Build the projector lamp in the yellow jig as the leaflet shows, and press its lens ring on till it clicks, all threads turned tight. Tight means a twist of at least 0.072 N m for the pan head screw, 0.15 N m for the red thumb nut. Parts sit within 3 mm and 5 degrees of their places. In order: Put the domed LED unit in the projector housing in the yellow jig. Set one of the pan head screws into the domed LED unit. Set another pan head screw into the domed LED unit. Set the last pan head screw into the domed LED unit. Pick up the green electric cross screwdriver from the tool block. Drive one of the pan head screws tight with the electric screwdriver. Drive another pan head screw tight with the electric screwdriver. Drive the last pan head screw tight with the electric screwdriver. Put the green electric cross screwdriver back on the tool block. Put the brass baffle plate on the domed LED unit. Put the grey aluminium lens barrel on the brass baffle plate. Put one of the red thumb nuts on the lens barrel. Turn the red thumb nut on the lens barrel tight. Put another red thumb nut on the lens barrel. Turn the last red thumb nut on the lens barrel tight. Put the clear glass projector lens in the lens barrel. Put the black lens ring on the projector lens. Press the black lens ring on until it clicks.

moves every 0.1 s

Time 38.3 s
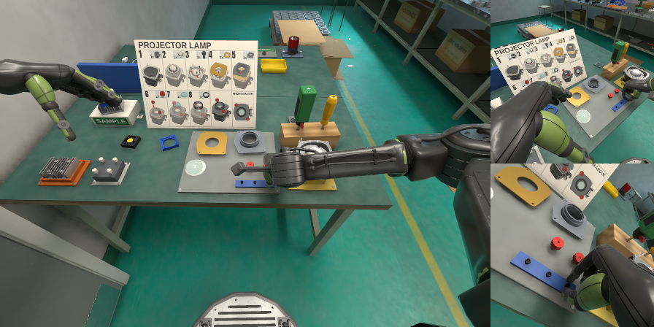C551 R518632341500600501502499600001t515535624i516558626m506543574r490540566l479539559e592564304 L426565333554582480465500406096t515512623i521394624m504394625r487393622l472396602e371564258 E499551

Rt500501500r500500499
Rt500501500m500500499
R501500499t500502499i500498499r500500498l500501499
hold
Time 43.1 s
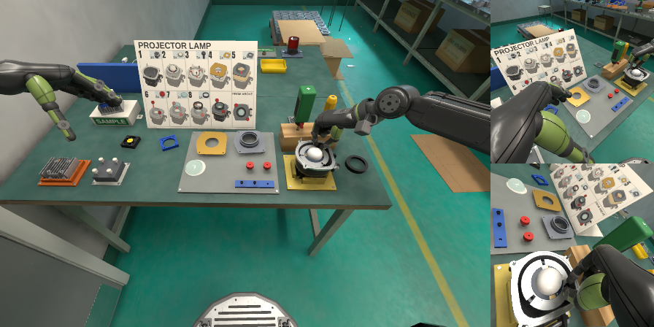C551 R557612362493600501428494569000t515536624i516557625m506544573r490540564l478540558e618554283 L425565333554582480465500406096t515512623i521394624m504394625r487393622l472396602e370564258 E499551

Rt500501500i500499500
Rt501500500i500499500
Rt500498500i500502500
Rt500496500i500504500
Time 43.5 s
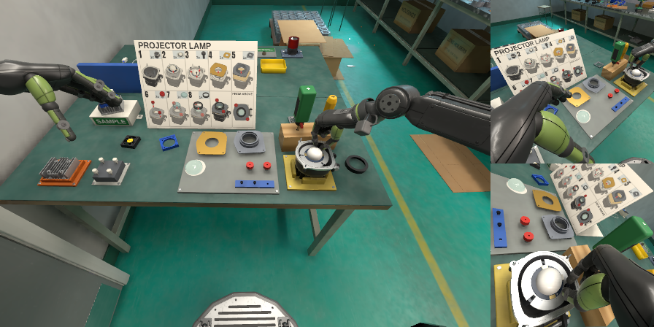C551 R557612362493600501428494569001t515535624i516558625m506544572r490540564l478540558e618554283 L425565333554582480465500406096t515512623i521394624m504394625r487393622l472396602e370564258 E499551

hold
Rm500500501
Ri499502500r500500501l500500501
Rm500500501
Rm500500501
Rr500500501
R500495499
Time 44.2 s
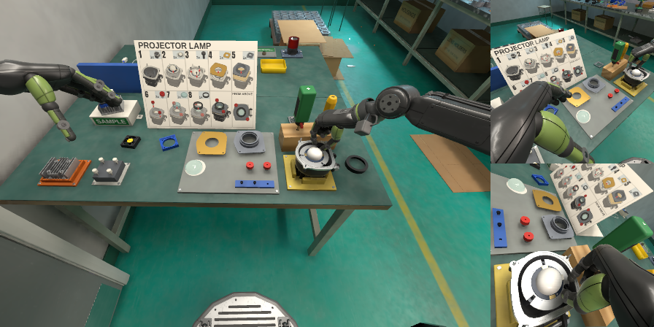C551 R557612362493600501428494569006t515532624i515562625m506544574r490540566l478540559e618554283 L425565333554582480465500406096t515512623i521394624m504394625r487393622l472396602e370564258 E499551

R501488499l501499500
R497479498500502500500
R490472496500505500500
R481476491499509499500
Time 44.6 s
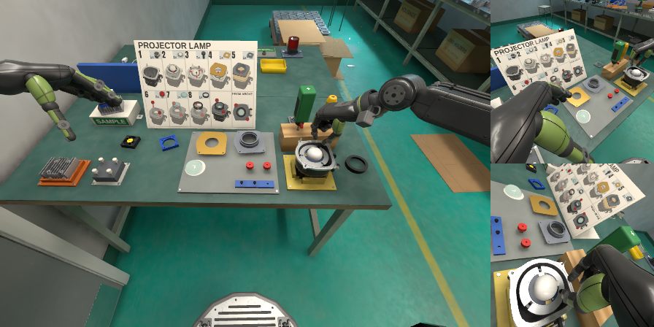C551 R555605361493600502430494571006t515532624i515562625m506544574r490540566l479539559e618551282 L425565333554582480465500406096t515512623i521394624m504394625r487393622l472396602e370564258 E499551

R471487486499514498500
R465495484500517498500e491485510
R463498484500519499500
R463500484500519499500
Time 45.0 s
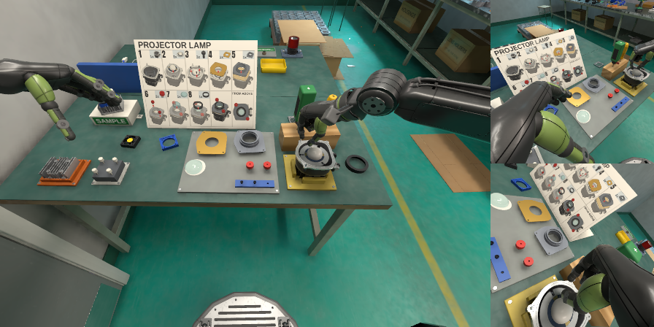C551 R541601355496600502448496585006t515532624i515562625m506544574r490540566l479539559e615545286 L425565334554582480465500406096t515512623i521394624m504394625r487393622l472396602e370564258 E499551

R464502484500519499500
R464506484500519499500
R464513484499519500500
R465522484499518500500
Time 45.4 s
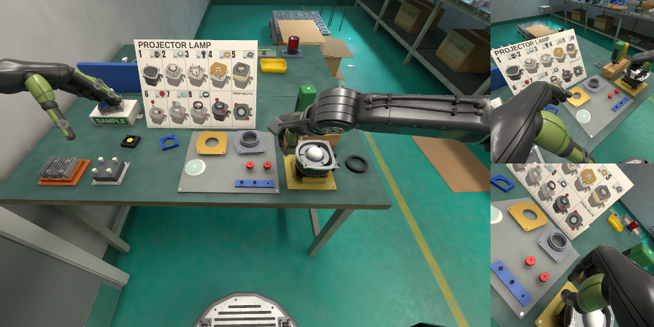C551 R525605349498600502473498596006t515532624i515562625m506544574r490540566l479539559e604545297 L425565334554582480465500406096t515512623i521394624m504394625r487393622l472396602e371564258 E499551

R466530484500518499500e459515529
R468533485500516499500e457518526
R472531487500514499500e460520520
R480527489500511499500e468520513 Le500500500
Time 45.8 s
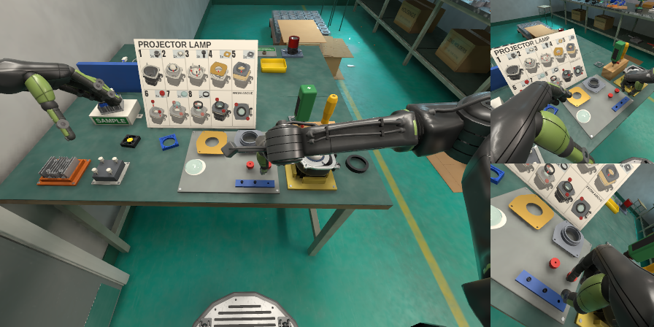C551 R512619343500600501496499600006t515532624i515562625m506544574r490540566l479539559e587553308 L426566333554582480465500406096t515512623i521394624m504394625r487393622l472396602e371564258 E499551

R489520494500507500500e480515507
R497516496e493512502
R500504499e497502501
hold
